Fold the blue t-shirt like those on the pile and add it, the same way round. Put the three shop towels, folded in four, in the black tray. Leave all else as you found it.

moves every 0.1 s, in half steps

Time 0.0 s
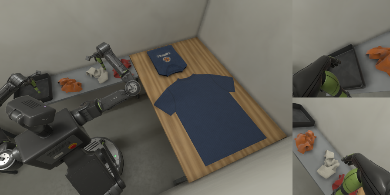C558 R413701446499600500437500577096t515488623i521606624m504606625r487607622l472604602e477686381 L299720409501600500563500422096t515512623i521394624m504394625r487393622l472396602e264695335

R498498498 L498498498
R498494498 L498494498
R498482498e500486500 L500484498e502484502
R500468498e500470498 L500470498e502470502
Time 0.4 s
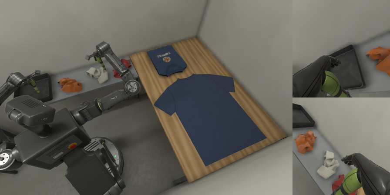C558 R413699446499600500436500577096t515488623i521606624m504606625r487607622l472604602e477685381 L299718408501600500563500422096t515512623i521394624m504394625r487393622l472396602e264694335

R500456498e500462500 L498456498e502460502
R498450498e498460504 L498450498e504456502
R498452500e498462504 L500454500e504458502
R498460500e500466502 L500462498e502464502
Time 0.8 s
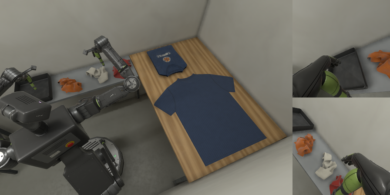C558 R413689446499600500437500577096t515488623i521606624m504606625r487607622l472604602e477676381 L299708409501600500563500422096t515512623i521394624m504394625r487393622l472396602e264685335

R498462498e500464500 L498462498e500464502
R498460498e502462500 L498460498e500460502
R498456498e500458500 L498456498e502458502
R498456498e500458500 L498458498e502458502
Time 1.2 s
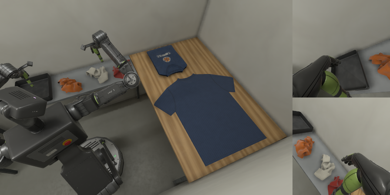C558 R413680446499600500437500577096t515488623i521606624m504606625r487607622l472604602e477668382 L299699409501600500563500422096t515512623i521394624m504394625r487393622l472396602e264677335

R500458498e500460498 L498460498e502458502
R500460498e500462498 L500462498e502462502
R498462498e500464500 L500462498e502464502
R498464496e502464500 L500464498e502464502
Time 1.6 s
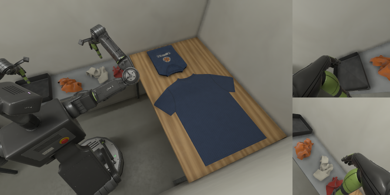C558 R413672446499600500437500577096t515488623i521606624m504606625r487607622l472604602e477659381 L299691409501600500563500422096t515512623i521394624m504394625r487393622l472396602e264668335

R498472496e504466494 L498472498e498468500
Re502480496
R500494498
hold
